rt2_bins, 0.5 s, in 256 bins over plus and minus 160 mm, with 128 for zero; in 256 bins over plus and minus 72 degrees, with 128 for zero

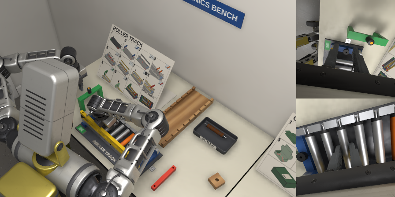R 393 71 60, 25 -4 -97, -17 -98 -1, 19. L 407 266 167, 0 0 -100, 98 -17 0, 32. Base. Camera -204 -545 1208, 55 37 -75, 57 -82 0

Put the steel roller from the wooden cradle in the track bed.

0 128 128 127 128 128 128 181 128 128 128 128 128 128 180 128 128 128
